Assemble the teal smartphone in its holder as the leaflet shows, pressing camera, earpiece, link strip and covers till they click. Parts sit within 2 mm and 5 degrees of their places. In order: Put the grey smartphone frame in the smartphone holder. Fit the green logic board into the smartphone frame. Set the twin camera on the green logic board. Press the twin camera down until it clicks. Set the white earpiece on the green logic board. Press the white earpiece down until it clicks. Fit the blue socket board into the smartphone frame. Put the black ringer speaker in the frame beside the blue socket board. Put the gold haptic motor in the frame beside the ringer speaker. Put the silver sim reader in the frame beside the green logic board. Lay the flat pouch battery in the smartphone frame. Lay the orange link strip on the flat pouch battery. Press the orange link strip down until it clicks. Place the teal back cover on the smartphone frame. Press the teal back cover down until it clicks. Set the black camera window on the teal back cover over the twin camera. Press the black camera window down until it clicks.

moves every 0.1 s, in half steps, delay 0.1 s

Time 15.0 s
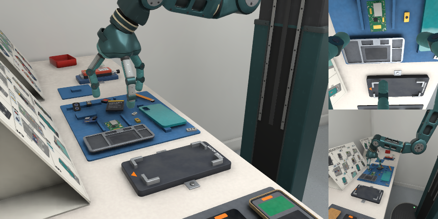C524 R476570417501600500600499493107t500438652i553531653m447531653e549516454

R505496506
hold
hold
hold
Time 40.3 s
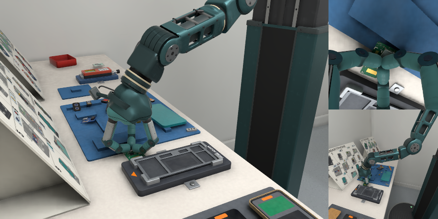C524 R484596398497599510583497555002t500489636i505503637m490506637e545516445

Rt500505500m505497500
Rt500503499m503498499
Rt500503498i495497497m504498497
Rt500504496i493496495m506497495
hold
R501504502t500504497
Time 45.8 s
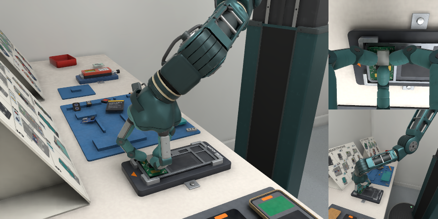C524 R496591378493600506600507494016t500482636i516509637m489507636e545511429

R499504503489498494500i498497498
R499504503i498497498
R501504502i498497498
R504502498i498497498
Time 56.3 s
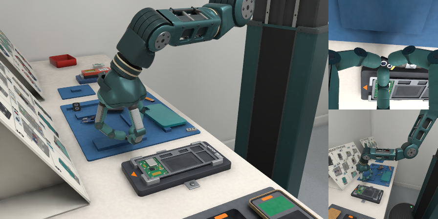C524 R485588393507600503599492512014t500487635i514508637m486508637e543522441

R558506395496452495500
R546514421496468495500
R527522453497482497500
R511518480
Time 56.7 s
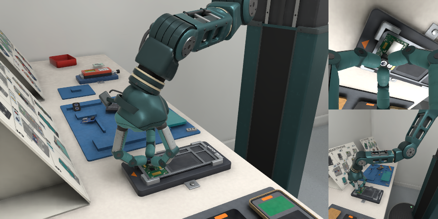C524 R497590371510599504589490545014t500487635i514508637m486508637e542519432

R502506495
hold
hold
R501502502
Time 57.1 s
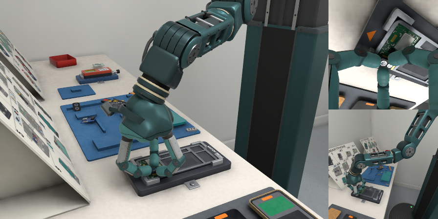C524 R498591370510599503588490547014t500487635i514508637m486508637e542519431

R498504501t500499500
R498506501
R498504501
R500502500501500502500t500501500
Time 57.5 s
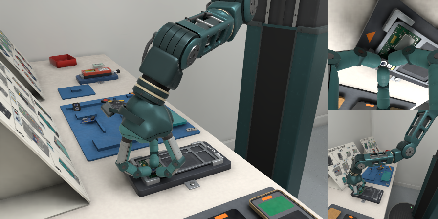C524 R498592370510599503588490547014t500487635i514508637m486508637e542519431

R500502500t500501500
Rt500499500i497498497m503498497
Rt500496501i500500499m500500499
Rt500493502i502501500m497502500
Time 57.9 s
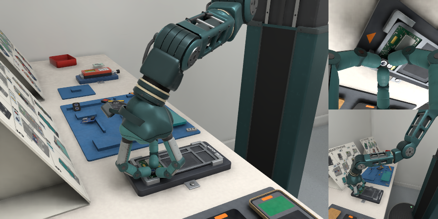C524 R498592370509600504588490547014t500487635i515508636m486508637e542519431

Ri503502500
Rt500494502
Rt500494503i501501500
R497496499t500493503
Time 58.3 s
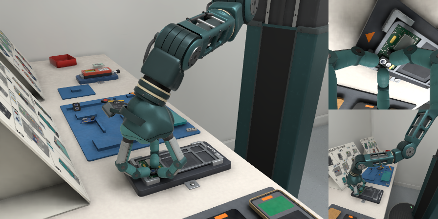C524 R498592370509600504588490547020t500484634i517510636m483510637e542519431

R497488499t500493504
R497478499
R500470500t500503500i498499500m503498499
R500468500t500507499i496498500m505497500
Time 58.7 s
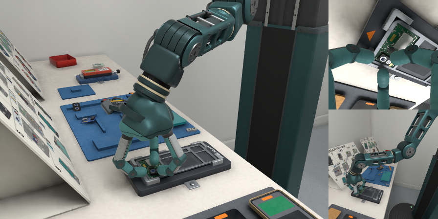C524 R498589370509600504588490547025t500477638i517510636m483510637e543519432

R501472502t500507499i496498500
R501482502t500506499i496498500m504498500
R500494500t500505500i496498500m503498500
Rt500502500i499499500m501500500
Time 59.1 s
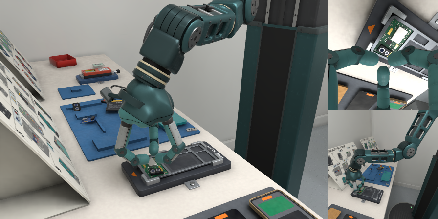C524 R498584370509600504588491547013t500485637i513507636m488507637e543520432

Rt500501498i497498498m504498498
Rt500502500i498499500m503499500
R503504501498500501500t500505500i496498500m504497500
R503510501497500503500t500504501i497498501m504498501
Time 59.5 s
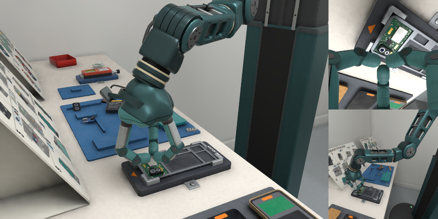C524 R498584370509600504588490547007t500487636i510506636m491505636e543520432

R503518503498500510500t500505500i496498500m504498500
R505524502497500512500t500505500i496498500m504498500
R508528503496500511500t500502498i497498498m503498497
R506526504496500506500t500503497i496498497m505497496
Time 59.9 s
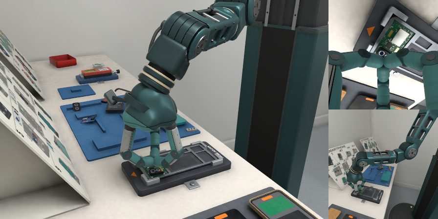C524 R499588370503600501588497547000t500492638i508504637m493504638e546521435

R503518503t500503497m505497496
R502508499498498501500i496498498
R500504500500486500500t500507496i492496495m509495494
R500506500500476500500t500514490i483490485m518490484
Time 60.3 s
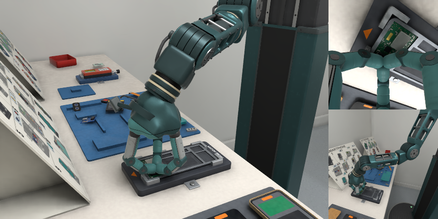C524 R499591370501600500588499548000t500491637i507504637m494504637e546521436

R501510502500480500500t500520483i477487475m525486473
R504514505t500519483i476486474m525485473
R505520506
R506528508
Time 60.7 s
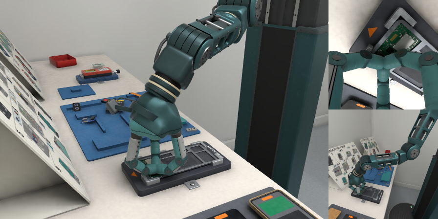C524 R499592370500600499582500557000t500494636i506503636m494503636e546522437

R507534510
R508536512
R508538512
R507536510
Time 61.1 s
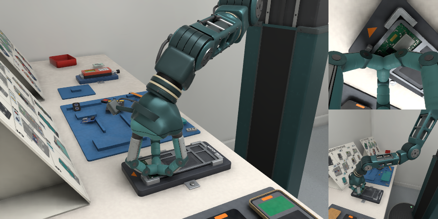C524 R499592370499600498582502557000t500494635i506503635m494503635e547522437

R504526509i477486476
R502514505
R499502503
R497490499
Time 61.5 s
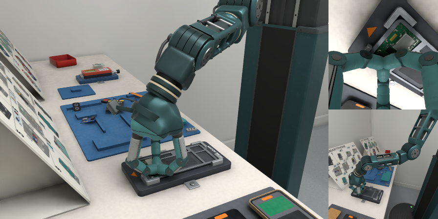C524 R499592371500600499582500557000t500494635i506503635m494503636e547522437

R497476499
R500464500i477486475
R502462504
R501466502
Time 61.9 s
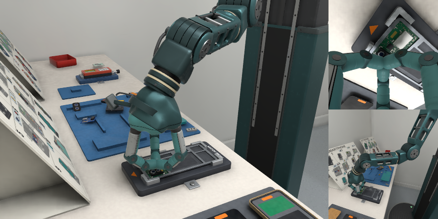C524 R499587370501600500582500557000t500494636i506503636m495503636e547522437

R499480498
R499494498
hold
Rt500515487i480488480m521488479
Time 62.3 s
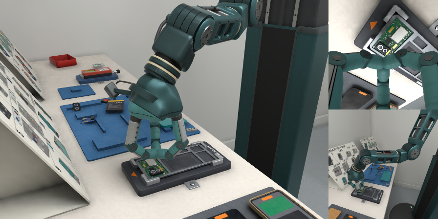C524 R499584370501600500582499557000t500494636i506503636m495503636e547522437

R500500504500502500500t500512489i483490483m519489482
R496500519500512500500t500507492i489493488m512493487
R490502542500528500500t500496497i501500496m499500496
R481504574500552500500t500488501i509505501m490506501
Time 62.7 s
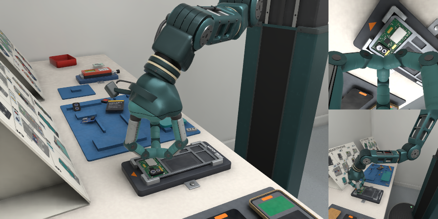C524 R499583373501600500585499553000t500493635i506504635m494503635e548523440

R475504601500574500500t500488502i510506502m489506502
R474504613502588499500
R475504610502594499500t500497501
R474504604503596501500i501501500m499501500
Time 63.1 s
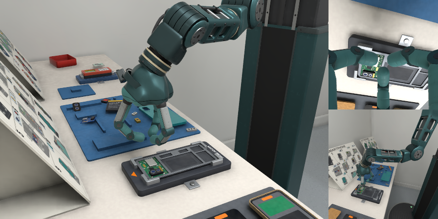C524 R494584393501600499600499502020t500481637i515509636m484509637e550525447

R475504601503596501500t500501500
R477504600503596501500m501500500
R476504603502596499500t500501500i499500500
R475504605502596499500t500501500
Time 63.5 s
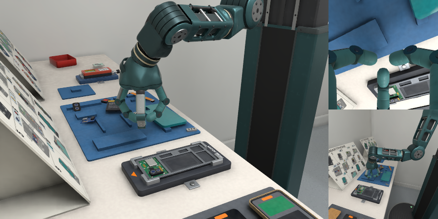C524 R489585414500600499579499439020t500482637i516509636m484509637e550525450

R473504606502594499500
R475504610502592499500t500501500m501499500
R474504608502588499500
R478504589502566499500i499500500
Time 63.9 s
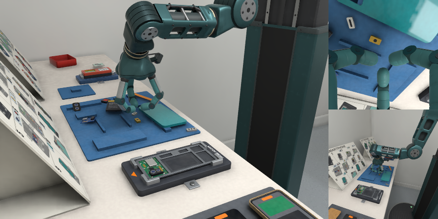C524 R483586436500600499525499403018t500483637i515509636m485509637e545524452

R486502563502542499500
R492500532502520499500
hold
hold
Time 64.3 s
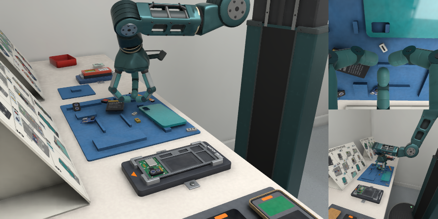C524 R481586447500600499498499400017t500483637i515508636m485508637e542524453

hold
hold
R500514500
R500528500
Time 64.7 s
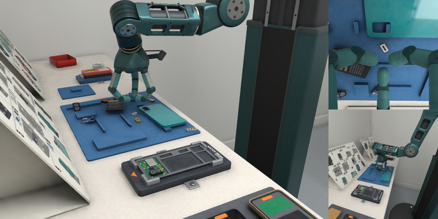C524 R481586447500600500498500400017t500483637i515508636m485508637e542524453

R499540498
R497542499
R499536498
R500524500
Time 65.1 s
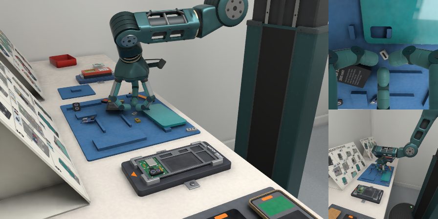C524 R480594447501600500498500400017t500483637i515508636m485508637e540523452

hold
hold
Rt500503500i498499501m502499501
Rt500505500i496498501m504498501
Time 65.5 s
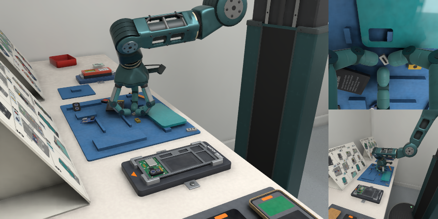C524 R480596447500600499498499400017t500483637i515508636m486508636e540523452

Rt500505500i496498500m504498500
Rt500505500i495497500m504498500
Rt500502500i497499500m502499500
R503504501500500500500t500502498i497498497m503498498
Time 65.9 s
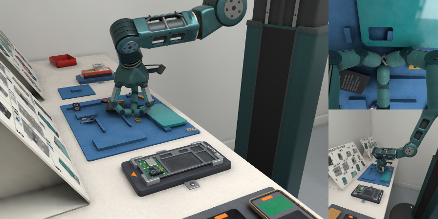C524 R480596447500600499498499400010t500487637i512507637m488507637e540523452

Rt500503497i495497495m505497496
Rt500503497
hold
R500504500
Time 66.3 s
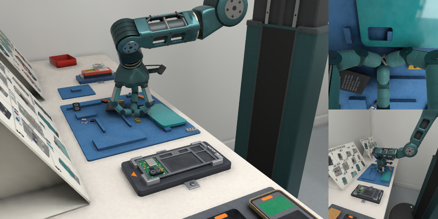C524 R480596447499600499498499400010t500488637i512507637m488507637e540523452

hold
hold
R501492502
R503478497501496497500
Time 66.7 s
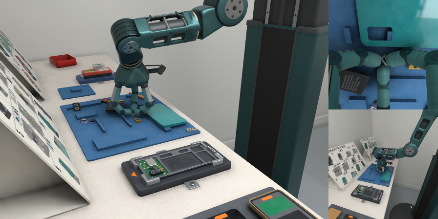C524 R480596447499600499498499400010t500488637i512507637m488507637e541523452

R505460472502486499500
R509450441500474500500
R516462412500462500500
R518482393500456500500
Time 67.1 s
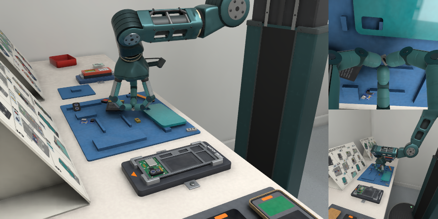C524 R481589441500600500507500400010t500488637i512507637m488507637e542524451

R519496384500452500500
R518500383497450499500
R520502382497448499500
R520500384498448501500
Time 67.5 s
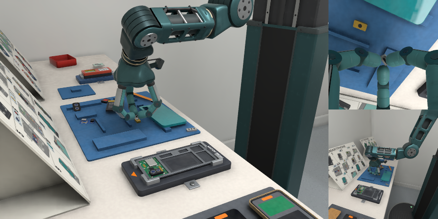C524 R485587415500600500544500410010t500488637i512507637m488507637e542522443

R519500384498448501500
R519500384498450501500
R519504384498456501500
R517506392498462501500
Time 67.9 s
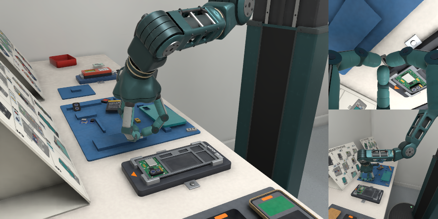C524 R489587394499600500570500429010t500488637i512507637m488507637e541520434

R513516420497474499500
R507522453499486498500
R503518481
R500506496498498501500
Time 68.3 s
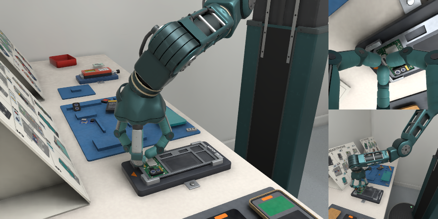C524 R492591377500600500583500445010t500488637i512507637m488507637e538514422

hold
hold
R500502500
R500506500
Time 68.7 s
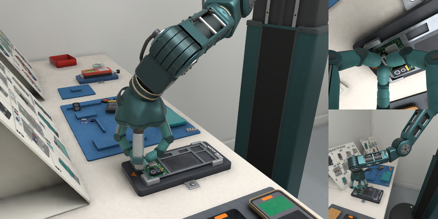C524 R492591377500600499584500445010t500488637i512507637m488507637e539515423

R498508501498502501500
R498506501
R501504502500500500500
Rt500502498i496498497m504498497
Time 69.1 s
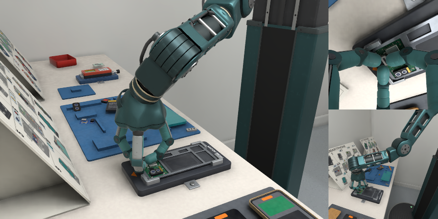C524 R492592377499600498583499444010t500488637i512507637m488507637e539515423

Rt500501499i499499499m501499499
Rt500499500i501500500m499500500
Rt500498500i501501500m499501500
Rt500497500i502501500m498501500
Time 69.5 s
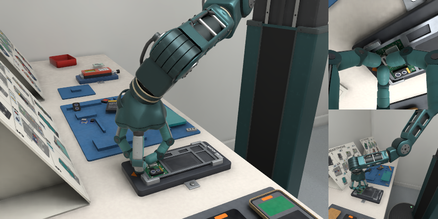C524 R492592377499600498583499445010t500487636i512507637m488507637e539515423

Rt500497500i503502500m497502500
Rt500497501m498501500
Ri503502501
Rt500498501i501501501
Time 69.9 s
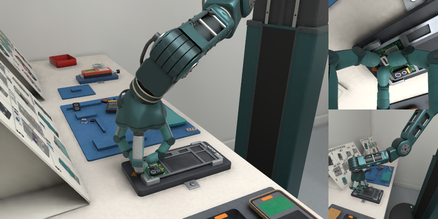C524 R492592377499600498583499445015t500485636i514508636m486508637e539515423

R498496501
R498488501t500498501
R500478500
R500470500t500503500i497498499m503498500
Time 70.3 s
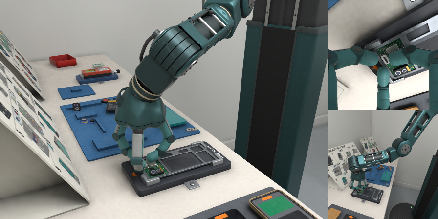C524 R492591377499600498583499445018t500483637i515509637m486508637e539515423

R501468502t500506499i495497499m505497500
R500472500i495497499
R502482499t500505500i495497500m505497500
Rt500504500i496498500m505497500
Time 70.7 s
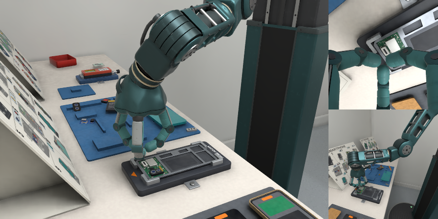C524 R492584377499600498583499445006t500488636i510506636m490505637e540516425

R500500500t500504500i496498500m505497500
Rt500505500i495497500m504498500
Rt500503500i498499500m501499499
Rt500503498i496498497m505497496
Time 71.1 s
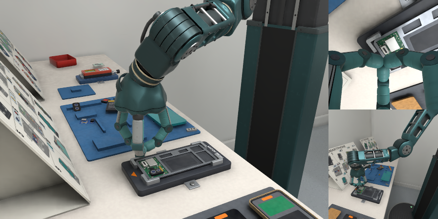C524 R492584377499600498583499445000t500492638i507504638m493504638e540516425

R500506500t500503497i496498496
R502518499502500499500
R502530499t500503498m505497497
R504536498502500499500
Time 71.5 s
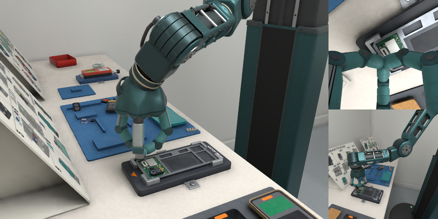C524 R492587377500600499583500445000t500492637i507504637m494504638e540516424

R504536500
R505528502
R504520505
R506522508t500510493i487492490m513492489
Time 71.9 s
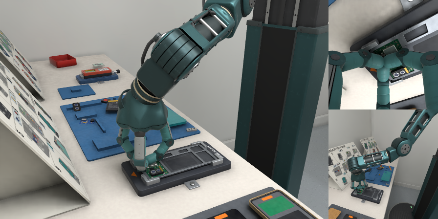C524 R493592377499600499583500445000t500492636i508504636m494503637e539514422

R507530510t500516487i479488480m521488479
R508534512t500519484i476486474m525485473
R509536511i476486476m525486475
Rt500518486
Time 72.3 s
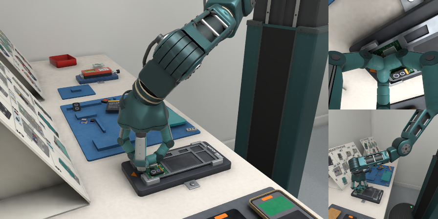C524 R493593377499600498583500445000t500494634i507504634m494503635e539514422

R507528510
R505518506
R502506504
R500494500
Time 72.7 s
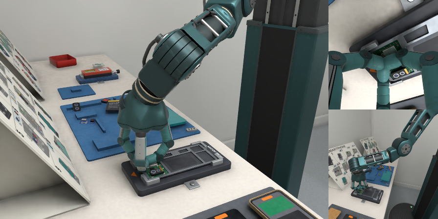C524 R493593377499600498583500445000t500494635i506504635m494503635e539515422

R498482501t500518485
R500468500m525486473
R501462502t500518484i476486474
R503464501
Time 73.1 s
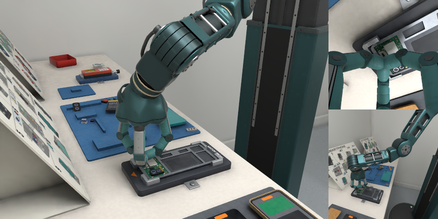C524 R493588377500600499583500445000t500494636i506504636m495503636e539515423

R500474500
R500488500
hold
R500500500t500516485i478487476m523487475
